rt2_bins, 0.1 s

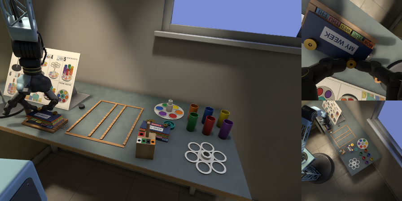R 645 235 851, -1 9 -100, -25 96 9, 17, tips 0 -22 157, 30 110 168, 0 18 160, -30 110 168. Camera 55 -239 1268, 88 -4 -48, 1 -100 9

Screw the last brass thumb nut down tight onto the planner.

0 128 128 128 129 128 89 232 128 128 128 128 128 128 128 128 128 128 128 128
